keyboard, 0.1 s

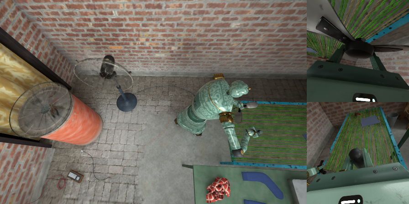R 1103 1532 298, 89 43 13, 15 0 -99, 26. L 1151 1782 702, 61 77 19, -30 0 95, 72. Base. Camera 2359, -4 91 40, 100 4 0

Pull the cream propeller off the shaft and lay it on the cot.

R> f7 s1 x26 L> f7 x8
